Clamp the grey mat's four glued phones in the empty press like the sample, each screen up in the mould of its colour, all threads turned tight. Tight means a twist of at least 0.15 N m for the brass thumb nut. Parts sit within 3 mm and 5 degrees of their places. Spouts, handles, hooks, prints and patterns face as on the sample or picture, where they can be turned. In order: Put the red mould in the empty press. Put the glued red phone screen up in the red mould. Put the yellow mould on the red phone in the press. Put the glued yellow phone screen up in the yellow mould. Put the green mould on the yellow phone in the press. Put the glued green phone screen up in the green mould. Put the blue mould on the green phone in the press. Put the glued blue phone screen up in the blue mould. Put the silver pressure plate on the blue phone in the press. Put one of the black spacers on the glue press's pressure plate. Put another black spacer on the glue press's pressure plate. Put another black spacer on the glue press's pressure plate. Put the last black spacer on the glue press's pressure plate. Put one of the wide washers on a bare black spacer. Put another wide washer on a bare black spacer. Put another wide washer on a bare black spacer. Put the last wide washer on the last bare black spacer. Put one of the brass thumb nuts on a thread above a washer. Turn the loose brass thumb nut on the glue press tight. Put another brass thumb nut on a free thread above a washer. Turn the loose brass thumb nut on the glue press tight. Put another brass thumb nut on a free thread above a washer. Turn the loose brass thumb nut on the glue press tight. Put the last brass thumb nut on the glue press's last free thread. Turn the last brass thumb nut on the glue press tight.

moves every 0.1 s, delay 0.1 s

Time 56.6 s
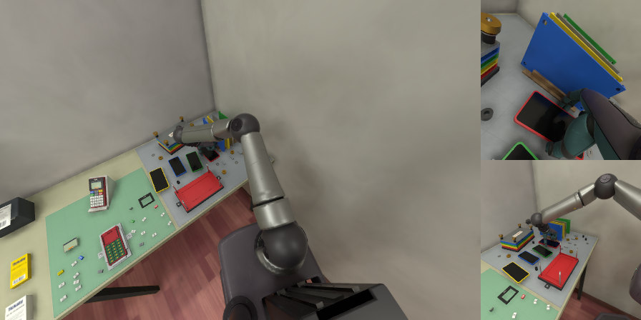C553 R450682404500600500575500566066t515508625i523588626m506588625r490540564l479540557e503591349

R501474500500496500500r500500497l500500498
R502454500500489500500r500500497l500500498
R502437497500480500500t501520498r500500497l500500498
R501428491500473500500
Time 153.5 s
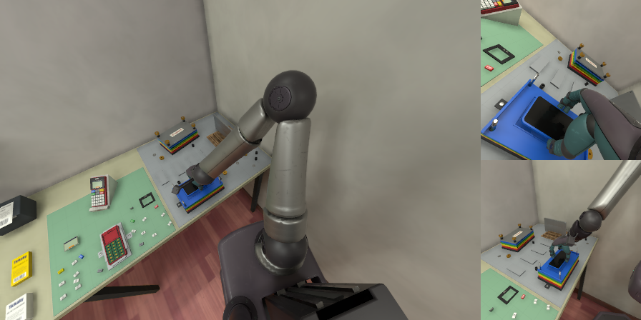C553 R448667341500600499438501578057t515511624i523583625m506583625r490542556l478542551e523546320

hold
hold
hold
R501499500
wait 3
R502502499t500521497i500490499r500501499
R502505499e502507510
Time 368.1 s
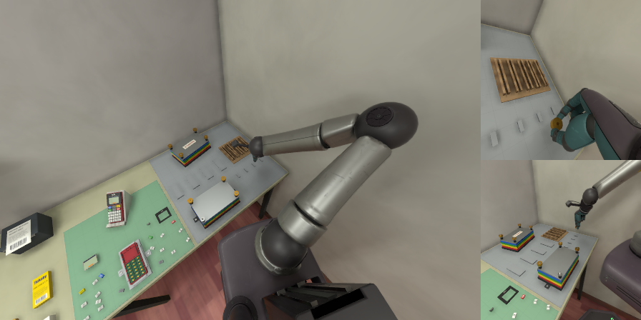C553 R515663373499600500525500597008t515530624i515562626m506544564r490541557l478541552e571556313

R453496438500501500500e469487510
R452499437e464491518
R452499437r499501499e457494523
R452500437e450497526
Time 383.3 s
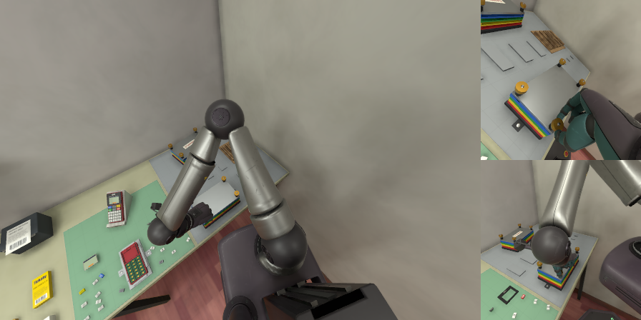C553 R459672303500600500571500570007t508531623i516561624m507544568r490540560l479539554e489567331

R501499499500537500500t513528489m500500497r500501498l500501498
R501499499500530500500
R501499499500499500500t516528489m500500497r500501498l500501498
hold
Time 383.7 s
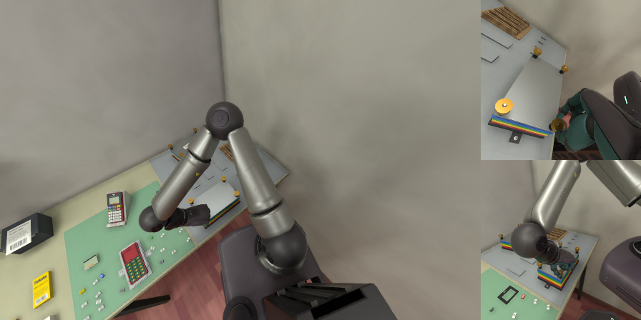C553 R459673302500600500590499544006t507531623i517561624m507544564r490541558l479540552e489569332

R501499499t518528489m500501498r500501499l500501499
hold
hold
R501499500500507500500t517529488i503478491r499502499
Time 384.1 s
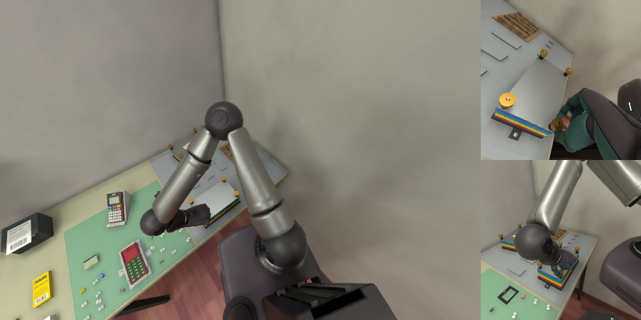C553 R459673303500600500585499553007t509531624i517561624m507545563r490541557l478541551e489569332

R501499500500513500500
R501499500500512500500
Rt516528488i498476489
Rt517528488i498475488
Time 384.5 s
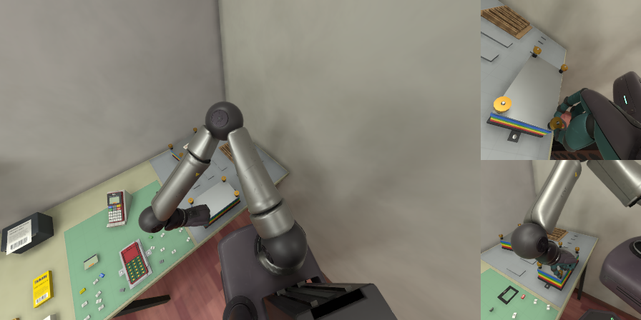C553 R459673302501600500590499543006t511532623i523561625m507545563r490543556l478541551e489569332

hold
hold
Rt518530487i503479491
R501499500t517530487i504480492
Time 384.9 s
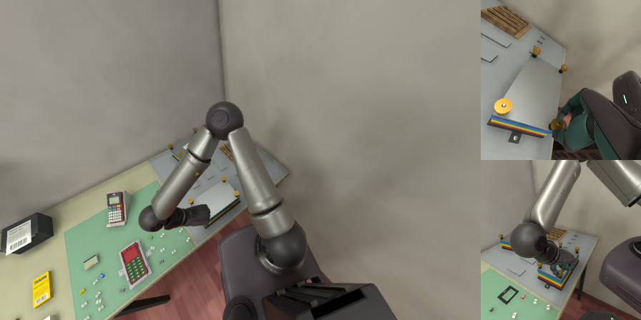C553 R459673302501600500590499543008t513530624i516561624m507545562r490543556l478541551e489569332

Rt509516495i502489496
R501499500501501501500t497500500i500499500
Rt497498500i499501500
Rt498496500i499503500
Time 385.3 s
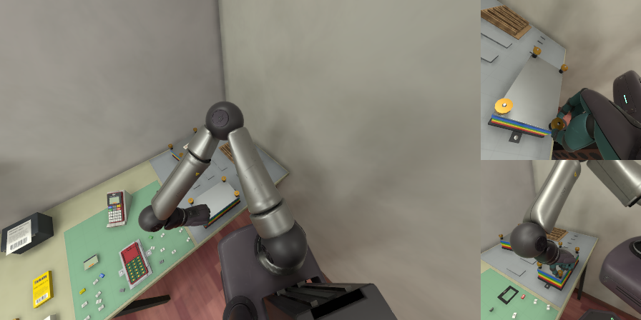C553 R459673303500600501590500543011t512528624i516563625m507545562r490543556l478541551e489569332

R502500499t501491499i499508500m500500502r500499502l500499502
Rt502491500i499511501m500499506r501497503l500499504
Rt502495500i499506500m500500507r500498506l500499503
Ri500502500m499500506r500499504l501499505
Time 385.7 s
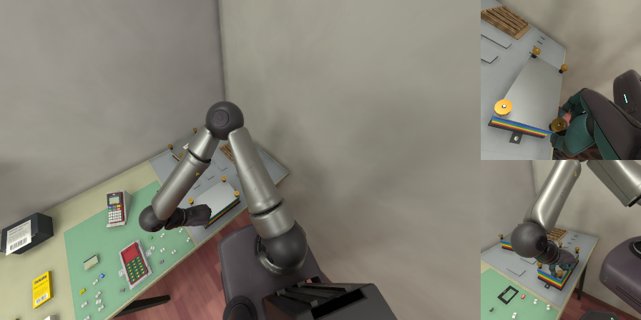C553 R459673303500600501591500542024t514520624i515573625m507544567r490540559l478540554e489569332

Rt501502500i500499500m499500505r500500503
Rm500499504r500500502l501499504
R501497500t501488500i500513500m500499504r500500502
R501493500i500513500m500500502r500500502
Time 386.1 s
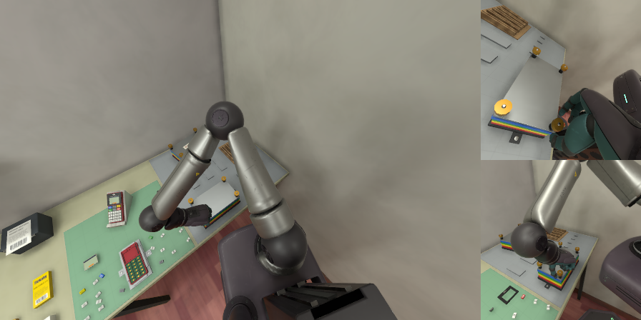C553 R459673303500600501591500542024t515520624i515574625m506544573r490540563l479539559e489569332

R501488500r500500502l500500501
R501482499t500495500r500500502
R502479498500495500500r500500502
R503477497500485499500
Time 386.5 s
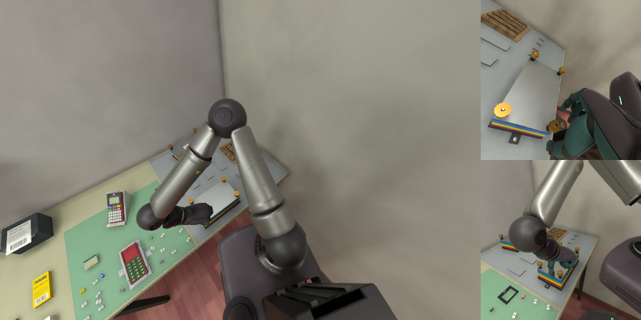C553 R459667303500600501590500544041t515508624i515585625m506544574r490540565l479539559e492565331

R505473495500472500500e514482492
R505468494500461500500
R507464493500454500500
R507462493500451500500
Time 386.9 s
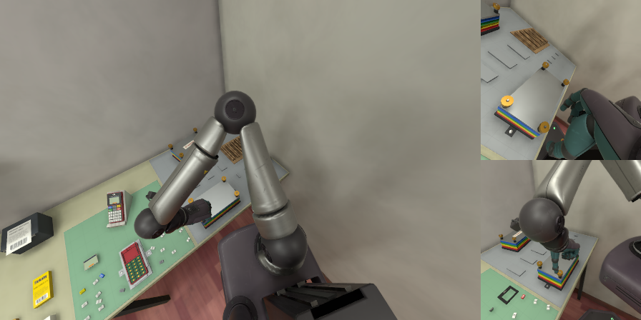C553 R460657301500600500564500577042t515508624i515585625m506544574r490540566l479539559e499558327

R507465493500455500500e541478493
R506471494501463500500e538486498
R504481496501475500500
R502490498501486500500
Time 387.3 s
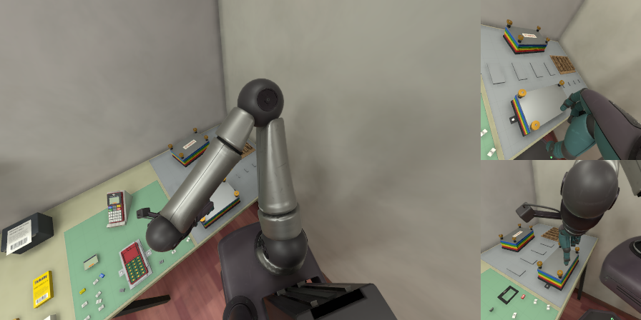C553 R462646299500600500522500598042t515508624i515585625m506544574r490540566l479539559e512552326

R501496499500495500500
hold
hold
hold
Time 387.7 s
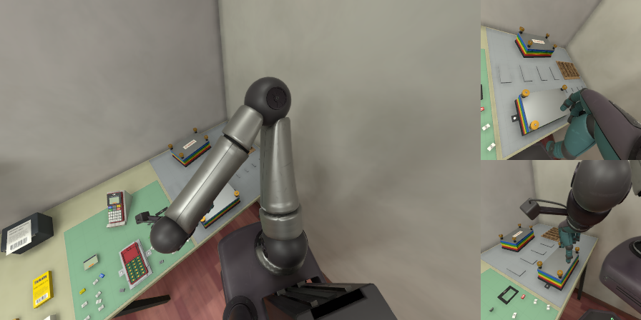C553 R462645299500600500517500599042t515508624i515585625m506544574r490540566l479539559e513551326

hold
hold
hold
hold
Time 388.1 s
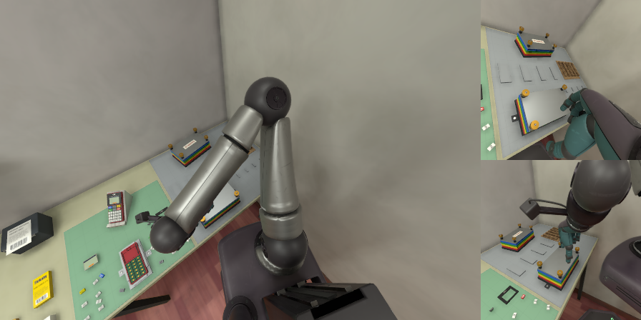C553 R462645299500600500518500598042t515508624i515585625m506544574r490540566l479539559e513551326

hold
hold
hold
hold
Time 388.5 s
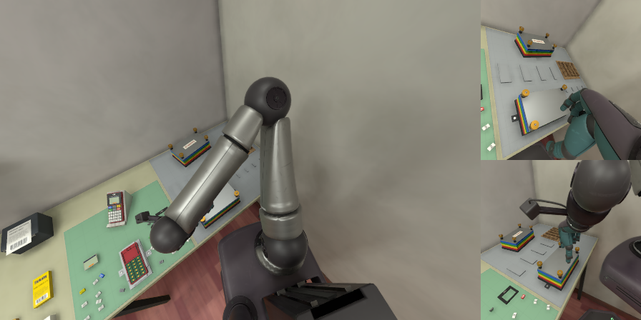C553 R462645299500600500518500598042t515508624i515585625m506544574r490540566l479539559e513551326

done
